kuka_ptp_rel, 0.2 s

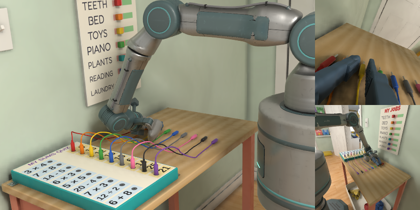R joints 13 77 75 -68 75 -34, 529 -347 22, -40 -83 -39, -91 40 10, 18. Torso joints 179. Base. Camera 187 1064 535, 23 -93 -29, -97 -22 -5

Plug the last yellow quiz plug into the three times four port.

PTP_REL {A1 -0.02, A2 0.55, A3 -0.43, A4 -0.01, A5 -0.03, A6 0.12}
